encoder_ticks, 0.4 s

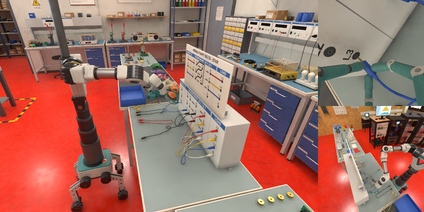R joints 95 25 -125 96 43 -53 -81, 758 -71 909, 63 -1 -78, -78 1 -63, 14, tips 0 -20 200, 10 1 197, -10 1 196. Torso joints 393. Base. Camera 252 -1352 1619, 24 85 -48, 96 -27 -1
3134,2335,625,3140,2532,1448,1128,14,0,-20,200,10,1,197,-10,1,196,393,0,0,2048

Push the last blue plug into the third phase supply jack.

3120,2348,637,3122,2517,1483,1081,13,0,-18,200,-10,-3,188,9,-1,189,394,0,0,2048
